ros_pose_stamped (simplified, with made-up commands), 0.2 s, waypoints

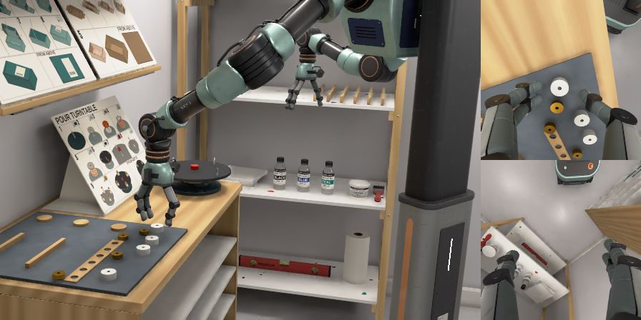R 594 -181 227, 0 0 -100, 0 100 0, 126, tips 0 -75 146, 12 74 147, -12 74 147. L 275 615 46, 0 0 -100, -96 -28 0, 55, tips 0 37 146, 12 -36 146, -12 -36 147. Base. Camera -1066 1407 595, 76 -60 -25, -61 -79 3
right_pose: {position: {x: 0.5943, y: -0.1807, z: 0.2269}, orientation: {x: 0.001, y: -1.000, z: 0.001, w: 0.001}}
right_gripper: {position: 0.1261}
right_thumb: {thumb_x: 0.0000, thumb_y: -0.0749, thumb_z: 0.1456}
right_index: {index_x: 0.0115, index_y: 0.0736, index_z: 0.1467}
right_middle: {middle_x: -0.0115, middle_y: 0.0736, middle_z: 0.1467}
left_pose: {position: {x: 0.2755, y: 0.6155, z: 0.0462}, orientation: {x: -0.800, y: 0.600, z: 0.000, w: 0.001}}
left_gripper: {position: 0.0553}
left_thumb: {thumb_x: 0.0000, thumb_y: 0.0368, thumb_z: 0.1456}
left_index: {index_x: 0.0115, index_y: -0.0356, index_z: 0.1463}
left_middle: {middle_x: -0.0115, middle_y: -0.0356, middle_z: 0.1466}
base: {forward: 0.0000, left: 0.0000, turn_left: 0.000}

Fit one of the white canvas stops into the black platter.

right_pose: {position: {x: 0.5940, y: -0.1805, z: 0.2271}, orientation: {x: 0.001, y: -1.000, z: 0.000, w: 0.001}}
left_pose: {position: {x: 0.2754, y: 0.6156, z: 0.0397}, orientation: {x: -0.800, y: 0.600, z: 0.000, w: 0.001}}
left_gripper: {position: 0.0496}
left_thumb: {thumb_x: 0.0000, thumb_y: 0.0318, thumb_z: 0.1456}
left_index: {index_x: 0.0115, index_y: -0.0306, index_z: 0.1463}
left_middle: {middle_x: -0.0115, middle_y: -0.0306, middle_z: 0.1466}
base: {forward: 0.0001, left: -0.0001, turn_left: 0.000}
